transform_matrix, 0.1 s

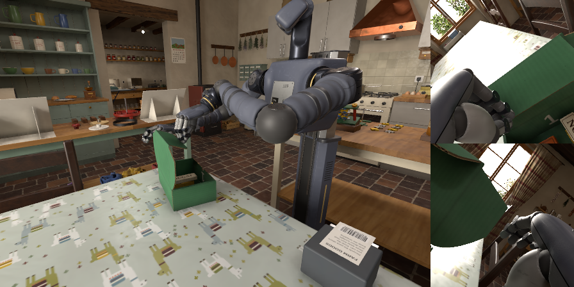R 607 -234 132, 65 27 -71, 66 28 70, 78, tips 15 1 124, 21 94 125, 4 93 125, -12 94 122, -27 95 107. L 531 3 217, 25 1 -97, -97 -5 -25, 0, tips 14 -41 124, 22 -50 125, 4 -49 125, -13 -51 121, -27 -53 110. Base. Camera 699 728 433, -35 -88 -30, -93 38 -1
right matrix: -0.388 0.656 0.647 0.607 0.922 0.275 0.273 -0.234 0.001 0.702 -0.712 0.132; gripper: 0.078; thumb: 0.015 0.001 0.124; index: 0.021 0.094 0.125; middle: 0.004 0.093 0.125; ring: -0.012 0.094 0.122; little: -0.027 0.095 0.107
left matrix: 0.050 -0.966 0.254 0.531 -0.999 -0.050 0.008 0.003 0.004 -0.254 -0.967 0.217; gripper: 0.000; thumb: 0.014 -0.041 0.124; index: 0.022 -0.050 0.125; middle: 0.004 -0.049 0.125; ring: -0.013 -0.051 0.121; little: -0.027 -0.053 0.110
base: 0.000 0.000 0.000

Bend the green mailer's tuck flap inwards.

right matrix: -0.388 0.657 0.646 0.607 0.922 0.275 0.274 -0.234 0.002 0.702 -0.712 0.131; thumb: 0.015 0.000 0.124; ring: -0.012 0.095 0.122; little: -0.027 0.096 0.107
left matrix: 0.050 -0.966 0.253 0.531 -0.999 -0.049 0.008 0.003 0.004 -0.253 -0.967 0.234; thumb: 0.015 -0.045 0.123; index: 0.021 -0.048 0.125
